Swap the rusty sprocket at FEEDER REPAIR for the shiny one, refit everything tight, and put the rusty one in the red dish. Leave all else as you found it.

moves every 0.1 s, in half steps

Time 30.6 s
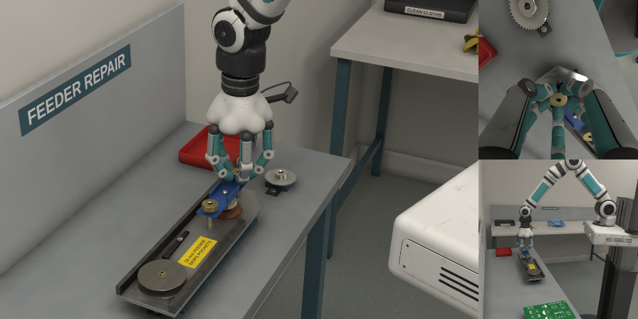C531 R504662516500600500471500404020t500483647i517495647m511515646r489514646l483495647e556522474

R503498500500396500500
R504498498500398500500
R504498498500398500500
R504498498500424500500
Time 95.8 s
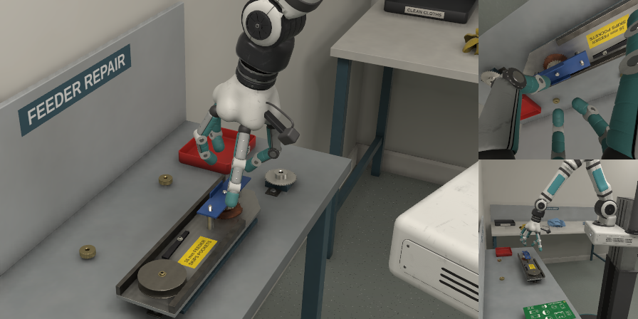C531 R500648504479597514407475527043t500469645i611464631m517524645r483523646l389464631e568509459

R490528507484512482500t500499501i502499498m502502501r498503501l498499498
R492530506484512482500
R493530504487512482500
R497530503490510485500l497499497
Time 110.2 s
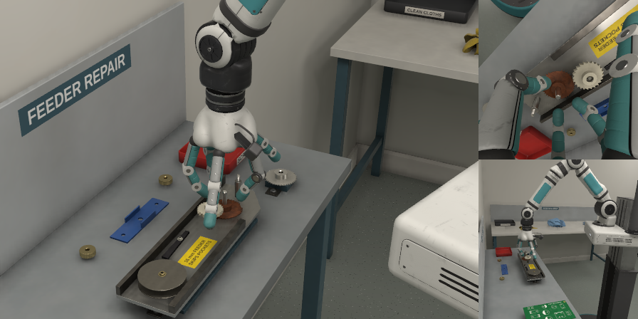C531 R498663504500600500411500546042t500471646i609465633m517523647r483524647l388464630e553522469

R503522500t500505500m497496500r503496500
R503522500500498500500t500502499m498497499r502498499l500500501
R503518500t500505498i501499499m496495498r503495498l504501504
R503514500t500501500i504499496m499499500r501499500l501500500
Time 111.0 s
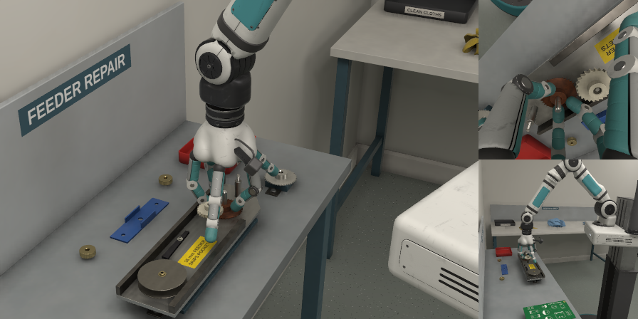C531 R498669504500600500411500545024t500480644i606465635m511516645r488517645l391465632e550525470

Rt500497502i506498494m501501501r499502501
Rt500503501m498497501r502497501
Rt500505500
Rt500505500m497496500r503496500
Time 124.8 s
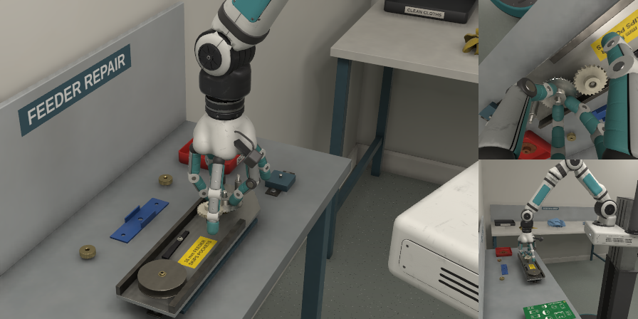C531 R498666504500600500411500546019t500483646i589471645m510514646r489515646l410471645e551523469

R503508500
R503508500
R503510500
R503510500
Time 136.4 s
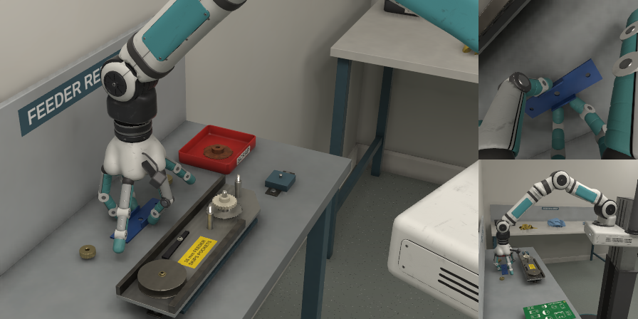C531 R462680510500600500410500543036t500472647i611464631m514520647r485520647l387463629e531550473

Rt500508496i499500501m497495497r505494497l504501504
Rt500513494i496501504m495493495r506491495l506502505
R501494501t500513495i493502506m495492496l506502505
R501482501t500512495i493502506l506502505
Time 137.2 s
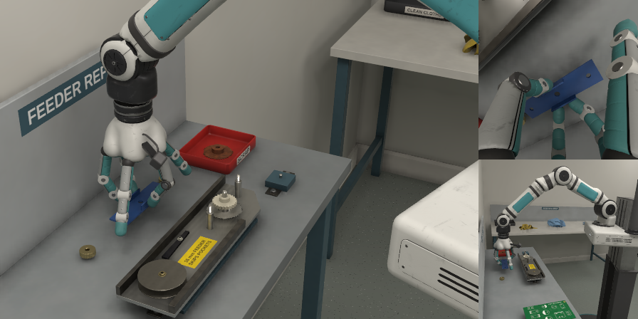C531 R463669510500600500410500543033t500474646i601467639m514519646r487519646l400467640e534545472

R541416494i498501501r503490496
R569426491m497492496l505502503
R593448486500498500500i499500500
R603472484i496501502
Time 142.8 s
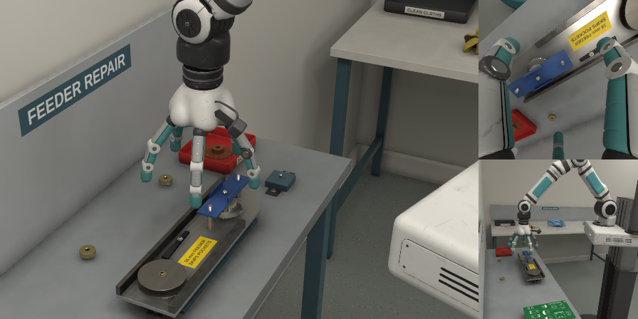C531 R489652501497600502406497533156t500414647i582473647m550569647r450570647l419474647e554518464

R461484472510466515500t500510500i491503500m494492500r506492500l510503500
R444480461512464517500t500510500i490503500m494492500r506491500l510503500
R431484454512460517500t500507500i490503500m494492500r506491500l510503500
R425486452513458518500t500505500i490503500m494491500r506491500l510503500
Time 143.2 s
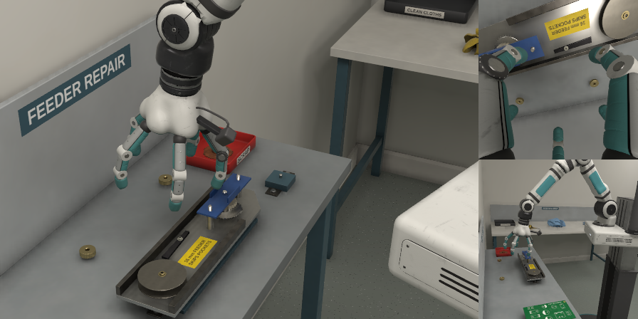C531 R475649492483598508402483504131t500426647i570477647m543559647r457559647l431478647e554517458

R425490452513458518500t500505500i490503500m494491500r507491500l511503500
R431494454515460519500t500506500i490503500m493491500r507491500l511503500
R442500462515462519500t500507500i490503500m493491500r507491500l511504500
R455502469515462516500t500508500i490504500m493491500r506491500l511504500
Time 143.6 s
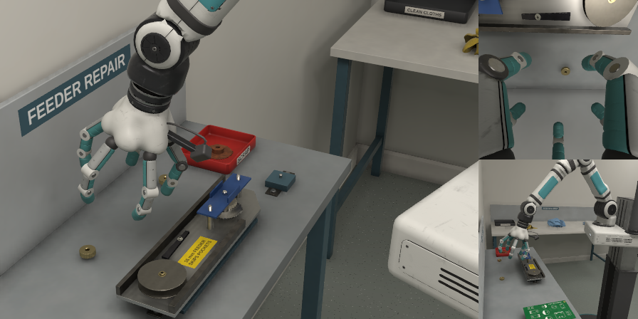C531 R460648483468594511408472472108t500433647i558481647m535549647r465548647l444482647e550518453

R470500477516466515500t500508500i490504500m493491500r507491500l511504500
R481500485515472514500t500509500i489504500m493490500r507490500l511504500
R493498493509482508500t500509500i489503500m493490500r507490500l511504500
R500498497t500509500i489503500m493490500r507490500l512504500
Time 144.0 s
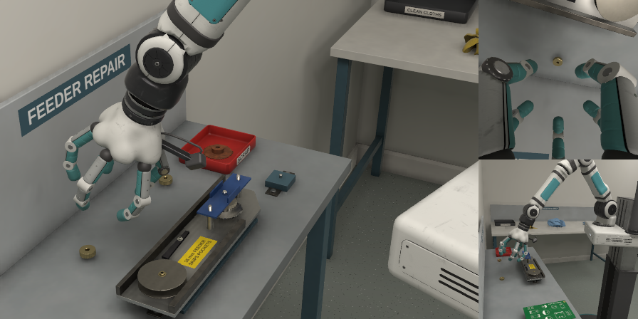C531 R455649480459590513417468454083t500444647i546485647m527538647r473537647l456486647e549518452

Rt500509500i488504500m493490500r507490500l512503500
Rt500510500i488504500m493490500r507490500l512503500
Rt500511500i488504500m493490500r507490500l511503500
Rt500511500i489504500m493490500r507490500l511504500
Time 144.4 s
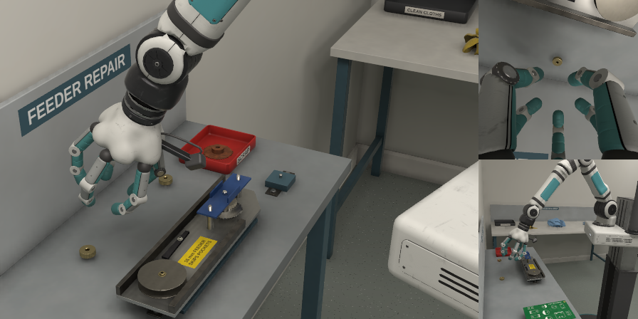C531 R455649480459590513417468454056t500457647i532490647m519526647r481526647l470490647e549518452

Rt500511500i494502500m496495500r504495500l505502500
Rt500511500i494502500m497496500r503496500l505502500
Rt500511500
Rt500502499i495501498m497496498r502497498l504501498
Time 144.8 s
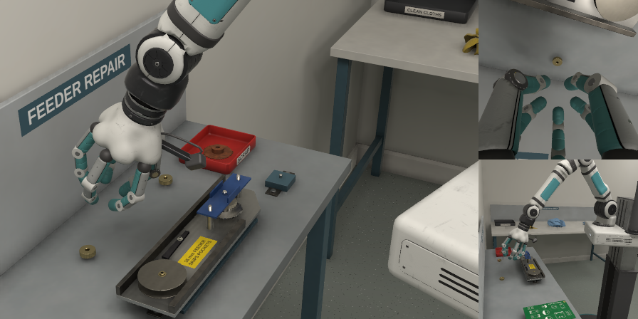C531 R456649480459590512417468454039t500470647i526492647m515521647r485521647l476492647e549518452

Rt500504498i490503496m495493496r505493496l508503496
R499500501500496497500t500503500i499500500m500500499r500500499l499500500
R493506504501488487500m501502501r499502501l498499501
R483516509502482480500t500503501
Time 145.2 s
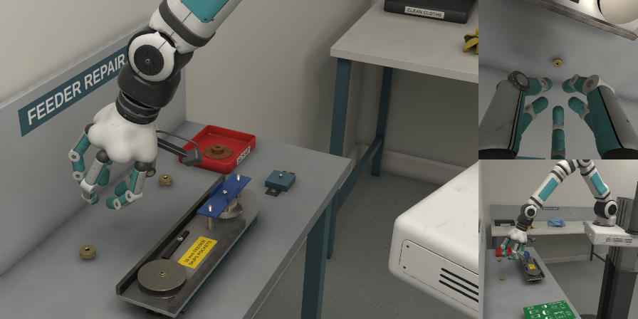C531 R454650480464593511418474449034t500473646i523492647m514520646r486520646l477492646e548520452

R475528512501478476500t500502499i497501498m498497499r502497499l503501499
R471538514501474473500t500501500i501500500m501501501r499501501l499500501
R471548514499472472500
R475556512498472473500
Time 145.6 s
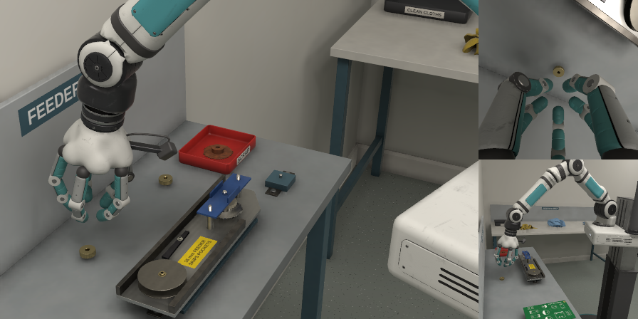C531 R448660483482598505426490433034t500474646i523492646m515520647r485520647l477492647e537531456

R482560508496474475500m501501500r499501500
R489558506496476477500
R494554503495480482500
R499546501497484486500
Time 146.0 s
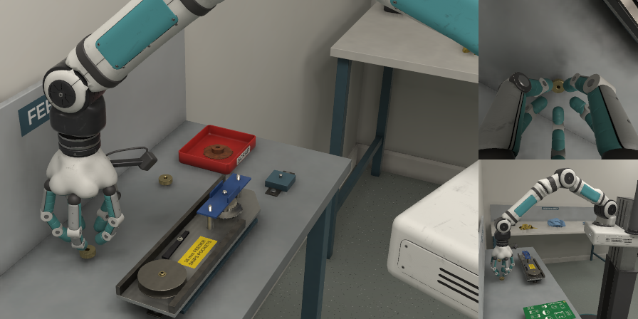C531 R445673484498600500438499422035t500474647i524492647m515521646r485521646l476492647e527548459

R501538501498492493500
R503530500
R503520500
R503512500
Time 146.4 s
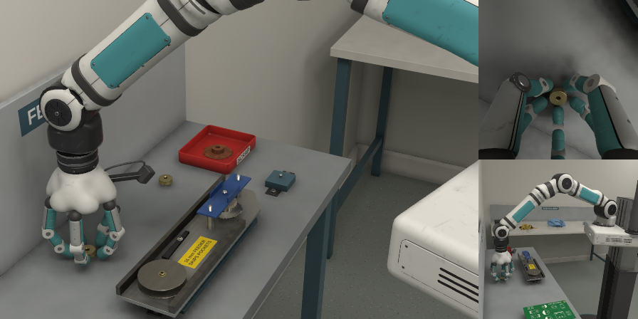C531 R445679484500600500439500421035t500474647i524492647m515521646r485521646l476492647e524554460

hold
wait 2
Rt500503500i497501500m499498500r502498500l503501500
Rt500505500i495502500m497496500r503496500l505502500
Rt500505500l506502500
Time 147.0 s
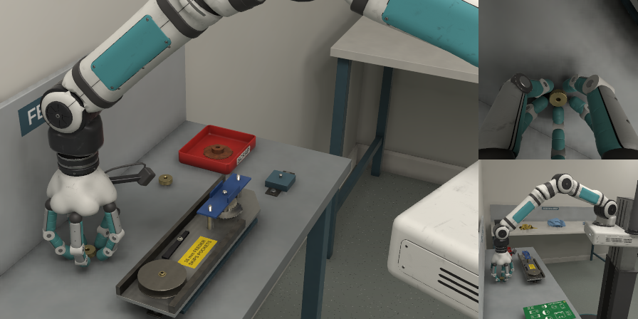C531 R445680484500600500439500421032t500477647i522493647m514519647r486519647l478493647e524555460

R503498500t500505500i495502500m497496500r503496500l506502500
Rt500505500i495501500m497496500r503496500l506502500
Rt500505500i495501500m497496500r503496500l506502499
Rt500505500i499500499m500500499r503496500l501500499
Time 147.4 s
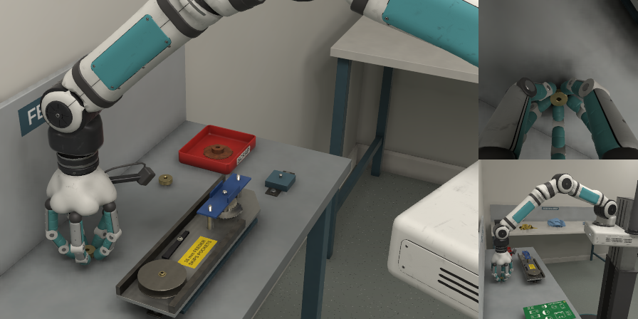C531 R445679484500600500439500421022t500482647i518494648m512516647r489516647l483495648e524555460

Rt500503498i495502497m497496497r502496497l506502496
Rt500505496i490503494m494492495r505492495l511503494
Rt500508494i486505492m491488493r508489492l515504492
R503494500r507490493l514504493
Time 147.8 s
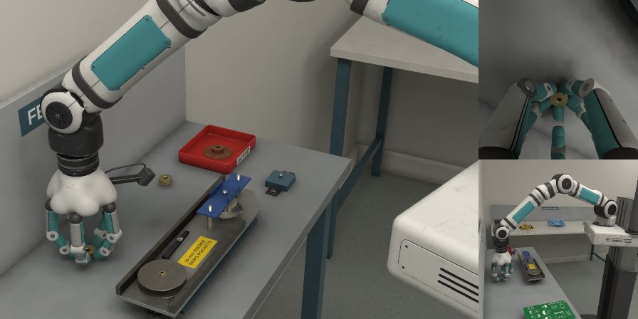C531 R445680484500600500439500421020t500483646i517494646m511515646r490515646l484495647e523555460

R503482500t500508496i487505493
R503468500500496500500m493490494l513505493
R503458500500486500500
R507448501500474500500
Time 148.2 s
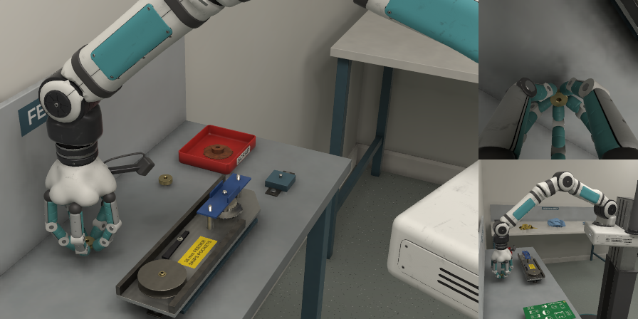C531 R445674484500600500443500418020t500483646i517494646m511515646r490515646l484495647e525551460

R516434501500464500500
R531424505500456500500
R553426508500450500500
R571438512500446500500
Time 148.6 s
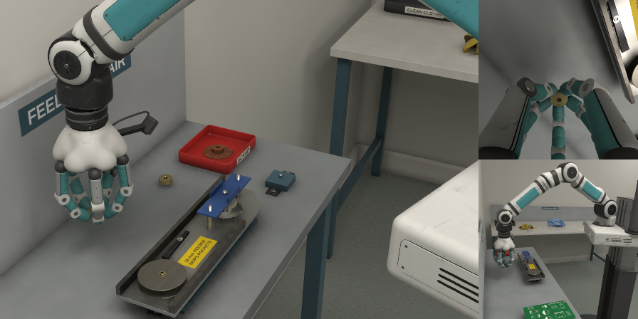C531 R452660485500600500472500404020t500483646i517494646m511515646r490515646l484495647e532538459

R587456515500444500500
R595474515499442499500
R600488516499442499500
R598498515500442500500
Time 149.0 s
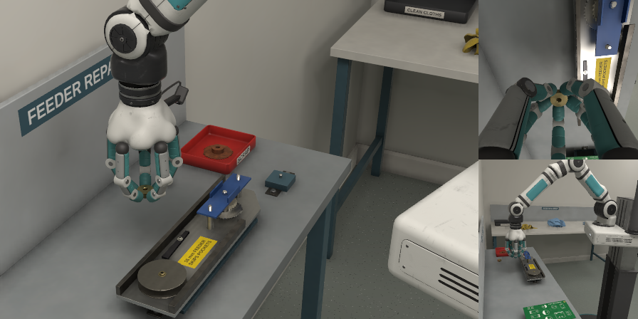C531 R471653489499600500515500401020t500483646i517494646m511515646r490515646l484495647e544525459

R594504514501442499500
R584508513501444499500
R570512510500448500500
R553516508500450500500m494489493l513504493
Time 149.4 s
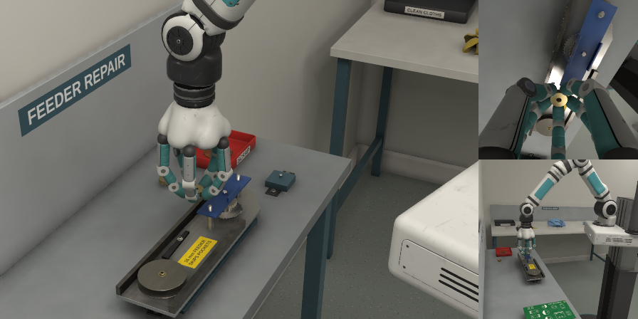C531 R489656492499600500554500416020t500483646i517494646m511515646r490515646l484495647e552519461

R531518505501452499500
R514514502501462499500
R507506501499480499500
hold
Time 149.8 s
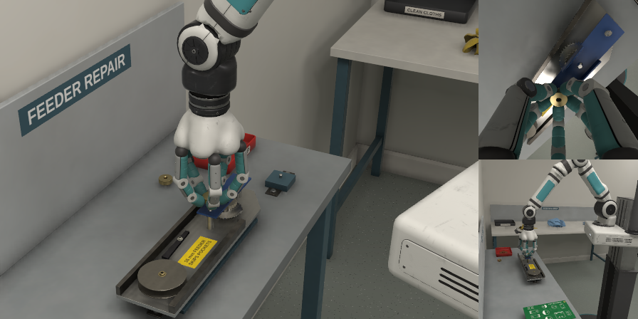C531 R493659492500600500574500433020t500483646i517494646m511515646r490515646l484495647e553519462

R503498500
hold
hold
R503500500501500501500
R501504499
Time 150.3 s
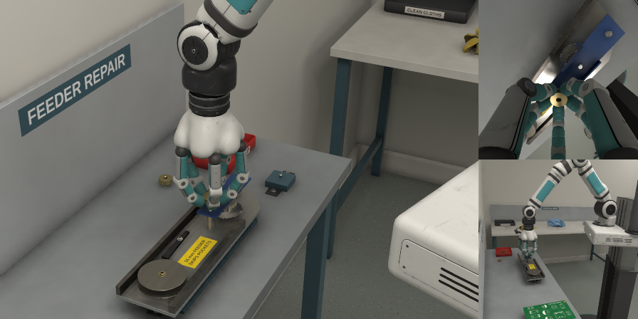C531 R493659493500600500575500433020t500483646i517494646m511515646r490515646l484495647e552519462

R501506499
R503508500i488506494m493490494r506490494
R503510500
R503508500
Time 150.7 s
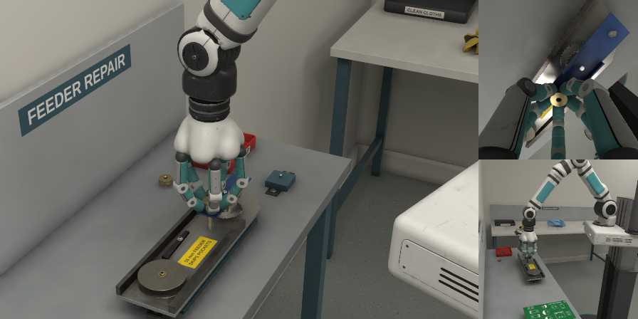C531 R493661492500600500575500433020t500483646i517494647m511515646r490514646l484495647e551520462

hold
hold
R503500500500516500500
R503500500500536500500
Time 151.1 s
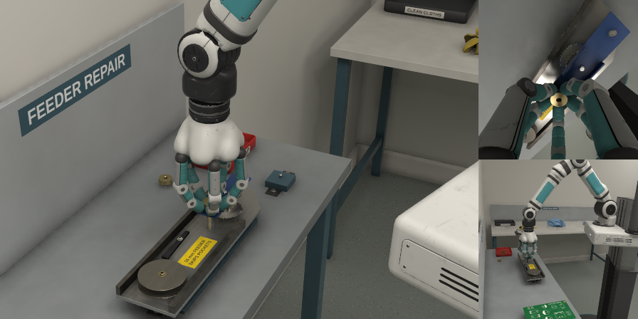C531 R493661492500600500571500430020t500483646i517495647m511515646r490515646l484495647e551520462

R503500500500566500500
R504500501499592501500
R504500501499602501500
R503500500500604500500
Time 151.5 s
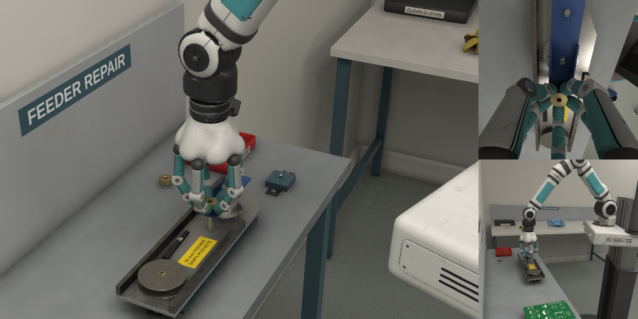C531 R493661493499600500519500402020t500483646i517494647m511515646r490515646l484495647e551520462

R503500500500606500500
R504500498500608500500
R504500498499606501500
R504500498499604501500
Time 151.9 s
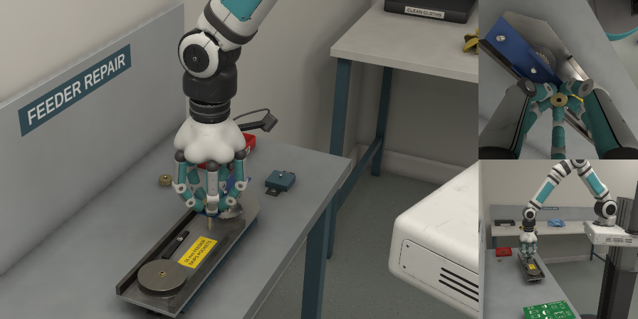C531 R493662493499600500444500417020t500483646i517494647m511515646r490515646l484495647e551520462

R504500498500604500500
R504500498499604499500
R504500498499604501500
R504500498499604501500
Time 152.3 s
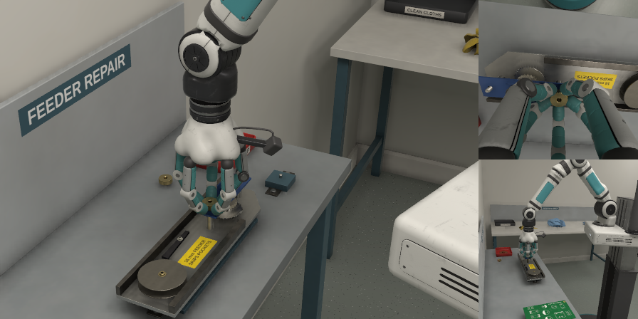C531 R493662493500600500402500480020t500483646i517494647m511515646r490515646l484495647e551520462

R504500498500604500500
R504500498500602500500
R504500498500602500500
R503500500499602501500i488506492m494490494r505489494
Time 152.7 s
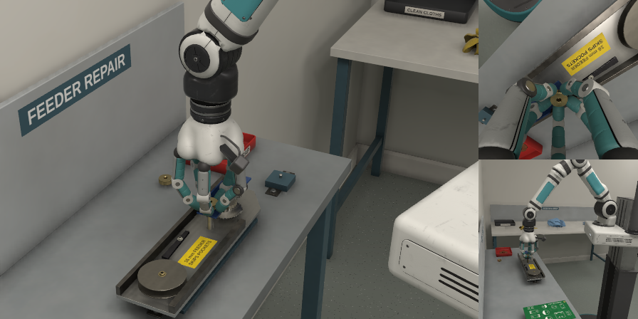C531 R493662492500600500416500554020t500483646i517494647m511515646r490515646l484495647e551520462

R501500499499602501500
R501500499500604500500
R501500499500604500500
R501500499499602501500
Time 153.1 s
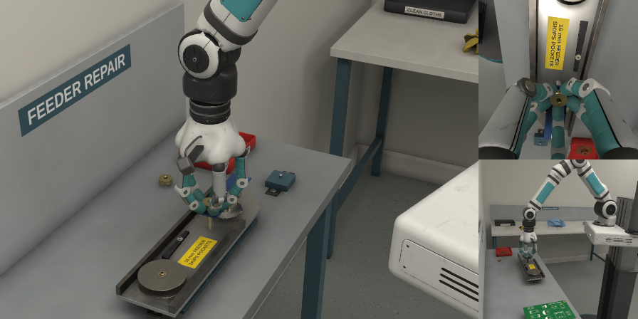C531 R493662492500600500478500598020t500483646i517495646m511515646r489515646l484495647e551520462

R503500500499602501500
R503500500500602500500
R501500499500602500500
R501500499500602500500
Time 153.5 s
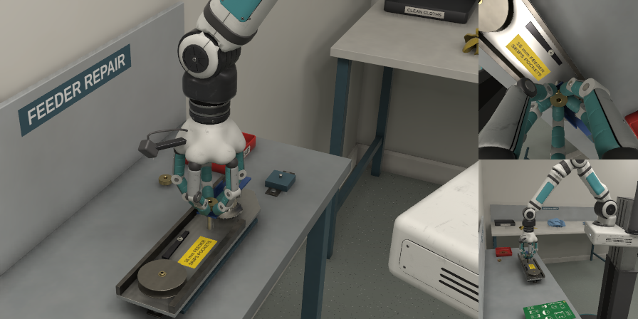C531 R493662492500600500552500586020t500483646i517495646m511515646r489515646l484495647e551520462

R503500500500602500500
R503500500500602500500
R503500500501602501500
R503500500501602501500
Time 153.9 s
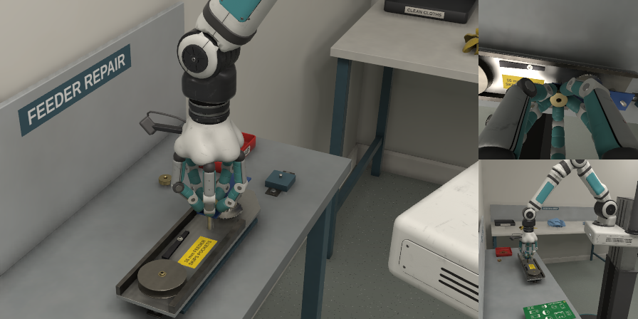C531 R493662492500600500597500526020t500483646i517495646m511515646r489515646l484495647e551520462

R503500500500600500500
R503500500499568501500
R503500500500528500500
Ri488506494r506490494l513505493
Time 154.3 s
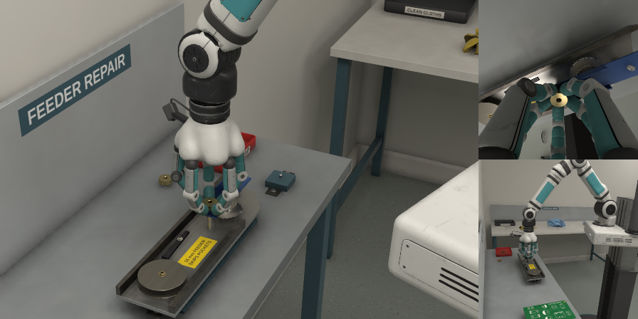C531 R493662492500600500597500476020t500483646i517495646m511515646r489514646l484495647e551520462

hold
Rt500506497i490505495m495491495r506491495l511504494
Rt500503499i496502498m498496498r502496498l505502498
R506498500500496500500t500499500i500500499m499500500r499500500l500499500
R506498500500492500500m500501500r499500500l499500500
